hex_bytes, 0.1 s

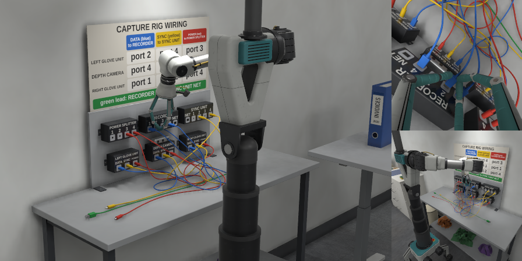R -138 631 2386, -14 97 18, -55 7 -83, 7, tips 0 -16 198, 3 4 195, -3 8 196. Base. Camera 843, 0 26 97, 100 -1 0

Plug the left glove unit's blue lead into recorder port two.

7DE7FB803800800800F4C800800800800800800800800800800800800
